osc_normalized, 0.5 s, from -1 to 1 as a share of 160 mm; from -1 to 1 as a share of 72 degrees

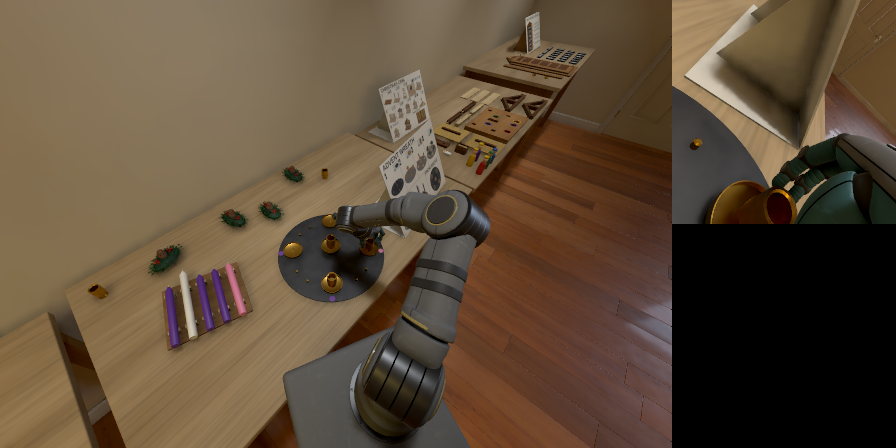R 479 -184 64, 0 0 -100, 17 -99 0, 40, tips 13 14 104, 20 66 105, 3 66 105. Base. Head -22 48. Camera 13 129 765, 62 -25 -74, -37 -93 0

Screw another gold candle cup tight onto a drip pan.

[-0.001, -0.006, -0.001, 0.000, 0.000, 0.000, -0.01, 0.000, 0.000, 0.000, 0.001, -0.008, 0.003, 0.006, -0.008, 0.002, 0.000, 0.000, 0.000, 0.000, 0.000]
